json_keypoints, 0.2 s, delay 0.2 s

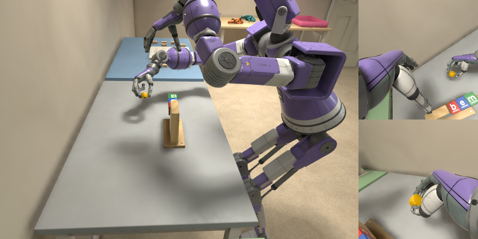R 641 -84 134, -14 72 -68, 97 25 7, 24, tips 15 27 124, 24 67 125, 6 65 125, -10 41 60. L 555 23 381, 0 0 -100, -100 0 0, 96, tips 15 12 123, 21 -106 124, 4 -106 125, -13 -107 122. Base. Camera 566 954 655, -7 -84 -53, -100 6 4
{"right": {"points": [657.7, -170.5, 215.6, 620.0, -89.2, 132.9, 662.8, -78.3, 135.9], "thumb": [15.1, 26.9, 124.0], "index": [24.0, 67.0, 125.2], "middle": [6.1, 65.5, 125.0], "ring": [-10.0, 41.3, 60.0]}, "left": {"points": [555.2, 22.9, 501.4, 497.3, 22.9, 381.4, 613.3, 22.8, 381.5], "thumb": [15.0, 12.0, 123.1], "index": [21.1, -105.7, 124.2], "middle": [4.0, -106.2, 125.3], "ring": [-12.5, -106.9, 121.5]}, "base": [0.0, 0.0, 0.000]}

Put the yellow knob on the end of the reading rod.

{"right": {"points": [584.1, -249.7, 156.0, 558.0, -137.4, 119.8, 586.2, -134.9, 118.3], "thumb": [16.0, 37.7, 121.7], "index": [22.9, 61.0, 124.1], "middle": [6.1, 61.0, 124.0], "ring": [-10.0, 42.4, 57.3]}, "left": {"points": [555.4, 23.1, 501.3, 497.5, 23.2, 381.2, 613.5, 23.1, 381.4]}, "base": [0.0, 0.2, 0.000]}
